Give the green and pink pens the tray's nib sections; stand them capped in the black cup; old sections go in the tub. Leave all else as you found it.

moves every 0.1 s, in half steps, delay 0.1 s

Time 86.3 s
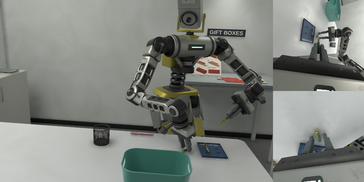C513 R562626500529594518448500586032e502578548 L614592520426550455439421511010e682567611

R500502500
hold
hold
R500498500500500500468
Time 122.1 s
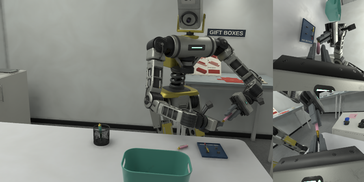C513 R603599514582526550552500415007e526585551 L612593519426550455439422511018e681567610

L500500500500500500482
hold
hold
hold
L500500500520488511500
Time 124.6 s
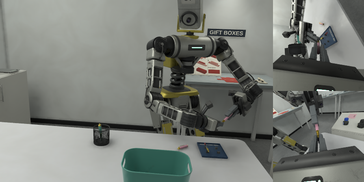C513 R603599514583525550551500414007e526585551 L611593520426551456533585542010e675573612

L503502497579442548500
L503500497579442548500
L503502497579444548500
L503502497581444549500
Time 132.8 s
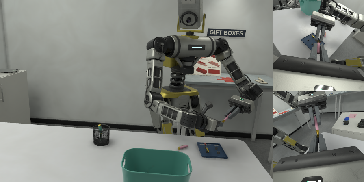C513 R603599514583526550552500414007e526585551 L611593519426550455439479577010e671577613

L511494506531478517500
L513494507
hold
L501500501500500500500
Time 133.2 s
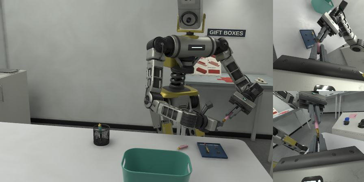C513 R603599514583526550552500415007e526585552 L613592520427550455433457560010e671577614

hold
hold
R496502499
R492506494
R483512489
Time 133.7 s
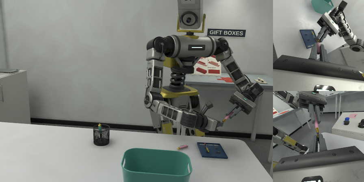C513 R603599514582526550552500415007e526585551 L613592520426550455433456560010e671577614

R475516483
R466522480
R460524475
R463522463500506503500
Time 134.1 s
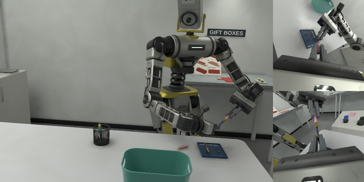C513 R598603511583525550552500415007e524584550 L613592520427550455433457560010e671577614

R467516448503514508500
R476502425507530516500e494488480
R482488402509542523500e493488482
R483478390510550527500e490486479
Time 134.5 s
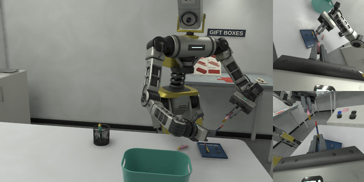C513 R590606500586529542542506409007e521581545 L613592520427551455433457560010e671577614

R477474384513554530500e486482475
R467472383513558530500e484478473
R457472384511558531500e484476470
R445472388511556531500e483472466
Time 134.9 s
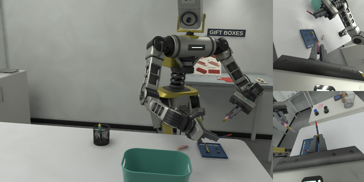C513 R585601475588546511502519402007e519577540 L613592520427551455433457560010e671577614

R435472393513556530500e483468463
R425472400513556530500e482466465
R416472405513556530500e483462463
R408472414513556530500e484458465
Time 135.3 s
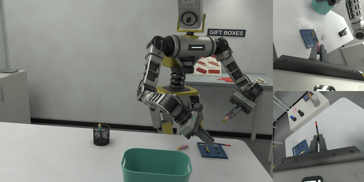C513 R572595452574565481458523412007e515570532 L613592520427550455433457560010e671577614

R401472421513556530500e487456465
R395472432511556531500e487454465
R390472441511556531500e489452466
R388472451513554530500e493450467
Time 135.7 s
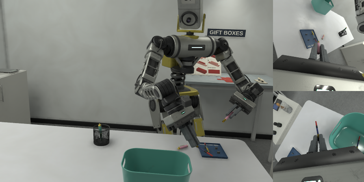C513 R548588433541583462418515444007e511558522 L613592520427550455433457560010e671577614

R392476461513552527500e490448470
R417486473509540523500e486454477
R442496485506528514500e486466486
R470506493503514508500e492482494
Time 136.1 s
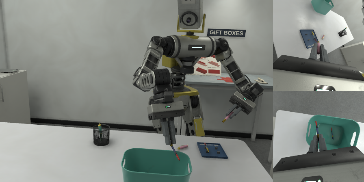C513 R527584426512591460403502475007e509549517 L613592520427550455433457560010e671577614

R490510499e493492499
R500506500500500500500
hold
hold
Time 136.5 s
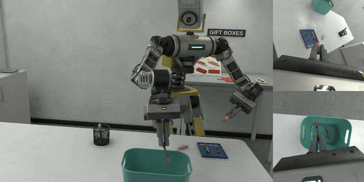C513 R525585425508591460402500479007e508547517 L613592520427550455433457560010e671577614

hold
hold
R500512500
R500528500
R500550500
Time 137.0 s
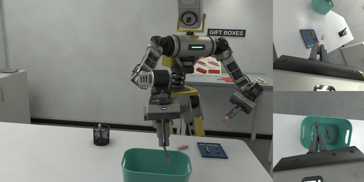C513 R525586425508591460402500479007e508548518 L613592520427550455433457560010e671577614

R500566500
R500574500
R500572500
R500560500
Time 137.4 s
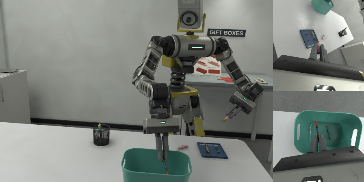C513 R525598425508591460402500479007e510551519 L613592520427550455433457560010e671577614

R500544500
R500528500
R500516500
hold
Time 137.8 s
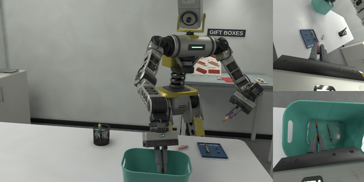C513 R525609425508591460402500479007e512553519 L613592520427550455433457560010e671577614

hold
hold
R500500500
R500500500500500500514
hold
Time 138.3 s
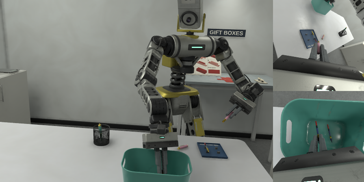C513 R525610425508591460402500479007e513553519 L613592520427550455433457560010e671577614

hold
hold
R500496500
R500482500
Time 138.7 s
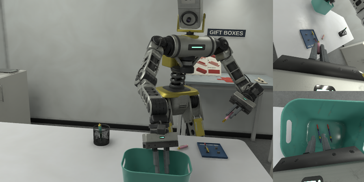C513 R525610425508591460402500479021e513553519 L613592520427550455433457560010e671577614

R500462500
R501436499499498501500
R506418497494494503500e482494501
R514426491484482507500
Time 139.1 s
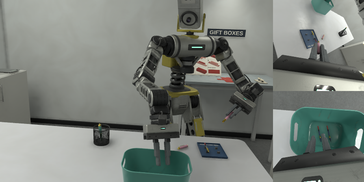C513 R525599425508591459402499478021e510552519 L613592520427550455433457560010e671577614

R524448487475472511500
R534468483466462517500
R541482484460456520500 L501500499499502499500
R545490491460452523500 L501500499487508493500
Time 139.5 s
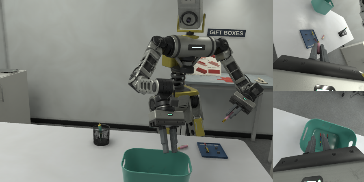C513 R532588422512580441413479455021e504555523 L613592520427551455433457561010e671577614

R548492500462452527500 L500500500475518486500
R554496508463452528500 L500500503455530472500
R555498515465452530500 L500500500438542460500
R557500525468452533500 L500500500426550455500
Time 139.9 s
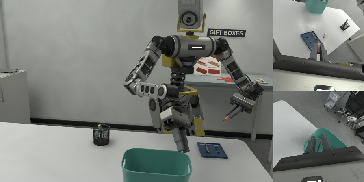C513 R542587423519566428436452440021e500558527 L613592520427550454440484579010e672576614

R559502534470452535500 L500500500424552452500
R561506541475452537500 L500500500425552453500
R561512549477452537500 L500500500429548458500
R561516558482452538500 L501500499445536468500
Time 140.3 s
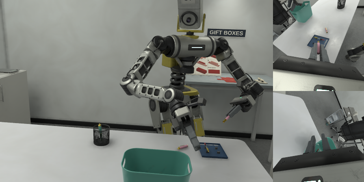C513 R556588432531556423481425437021e494559531 L613592520426550455484552584010e675574613

R561520566484450541500 L500500500465524479500
R559524573487450541500 L500500500483512489500
R557530582493450541500
R551532588499450541500 L500500500499500499500
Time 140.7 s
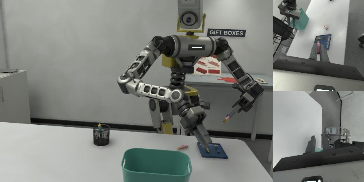C513 R569594448541560431528420446021e491557532 L613592520426550455499566575010e676574613

R545534593503448540500
R541540600506446540500
R535542606510446538500
R526542610514448537500
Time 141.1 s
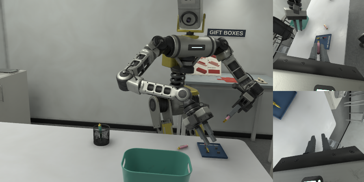C513 R577601466544573448564434461021e490554530 L613592520427550454500567575010e676574613

R519542612517448537500
R513544609520450534500
R509542599520456528500
R504536572514468520500
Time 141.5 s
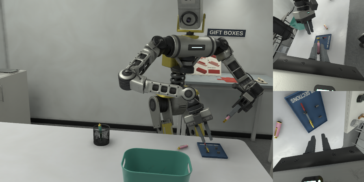C513 R581611492537590477590460486021e493553528 L613592520427550454499567575010e676574613

R506530542510480513500
R506522517506490506500
R504514504
R503506500500500500500
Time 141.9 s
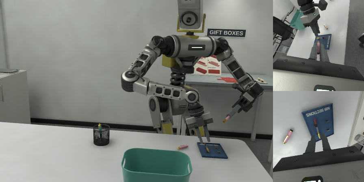C513 R582616498533593484594465493021e495554527 L613592520427550454499567575010e676574613

R501502499
hold
hold
hold
R501506490
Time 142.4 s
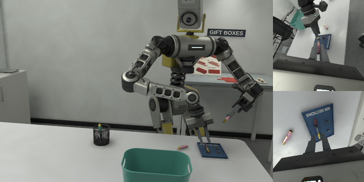C513 R582616498533593484594465493021e495555527 L613592520427550454499567575010e676574613

R503514480
R504522470
R506526466
R506524475
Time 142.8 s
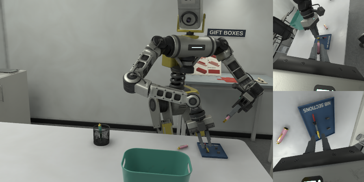C513 R583620493533593484594465493021e497555526 L613592520427550454499567575010e676574613

R506520486
R506514494
R503510497
hold
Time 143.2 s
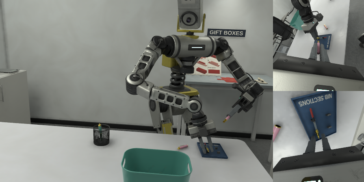C513 R584624490533593484594465493021e501557526 L613592520427550454499567575010e676574613

R500502500
hold
hold
R501500501499500501479
hold
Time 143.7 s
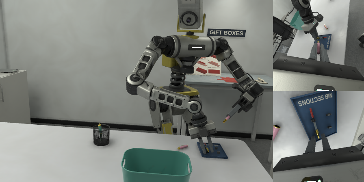C513 R584624490533593484594466493020e501557526 L613592520427550454499567575010e676574613

R501500501
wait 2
R500494500
R501486501501502499500
R500478503503508497500
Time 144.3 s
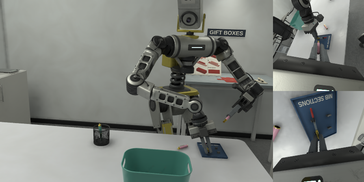C513 R584624490533593483594466493007e501557526 L613592520427550454499567575010e676574613

R500474508506514494500
R499476516513528490500
R497480523520542483500
R499486527524552479500
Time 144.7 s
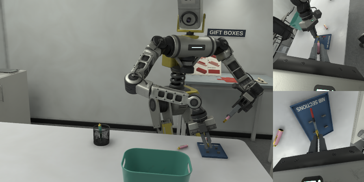C513 R584618493536592484589462476007e497556527 L613592520427550454499567575010e676574613

R499488527525556477500
R499490524527558479500
R499490521527558479500
R499488518524556479500
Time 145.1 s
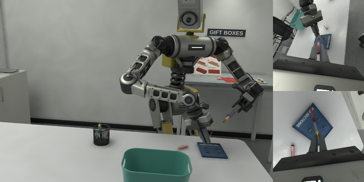C513 R584616498544589485563458435007e492558532 L613592520427550454499567575010e676574613

R501488518521550482500
R509486517517538486500
R514484517513524490500e503516514
R518484516506512494500e510516507
